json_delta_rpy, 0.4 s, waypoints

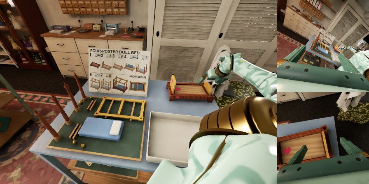R 204 -827 106, 29 -34 -89, -78 -63 -1, 110. L 353 404 369, 49 -86 -14, -78 -51 36, 110. Base. Head -48 40. Camera 131 -64 543, 51 -57 -64, -74 -67 0

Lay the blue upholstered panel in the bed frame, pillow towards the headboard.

{"right": {"position": {"x": 36.3, "y": 79.4, "z": 24.7}, "rotation": {"roll": 0.2, "pitch": 0.3, "yaw": 4.7}}, "left": {"position": {"x": -0.1, "y": 0.6, "z": -0.2}}, "base": {"forward": -0.1, "left": -0.2, "turn_left": 0.0}}
